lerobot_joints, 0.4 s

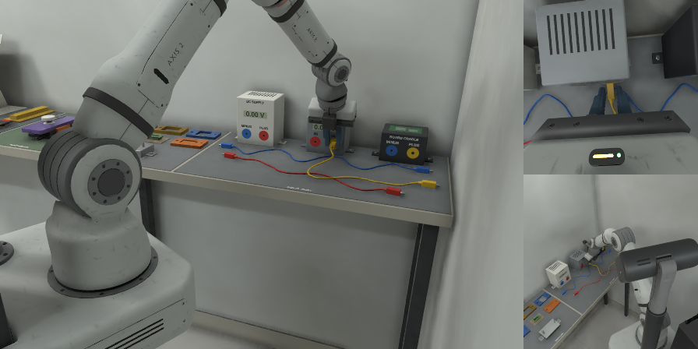R joints -3 37 92 21 29 -40, 725 75 46, 38 19 -91, 45 -89 0, 19. Torso joints 412. Base. Camera -165 -600 399, 63 67 -38, 73 -68 1
{"j1.pos": -3.1, "j2.pos": 37.4, "j3.pos": 92.3, "j4.pos": 20.7, "j5.pos": 28.9, "j6.pos": -40.1, "grip.pos": 17, "t1.pos": 412.4, "forward.pos": 0.0, "left.pos": 0.0, "turn_left.pos": 0.0}

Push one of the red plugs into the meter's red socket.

{"j1.pos": -3.2, "j2.pos": 36.9, "j3.pos": 92.6, "j4.pos": 19.7, "j5.pos": 29.0, "j6.pos": -38.2, "grip.pos": 23, "t1.pos": 412.5, "forward.pos": 0.0, "left.pos": 0.0, "turn_left.pos": 0.0}
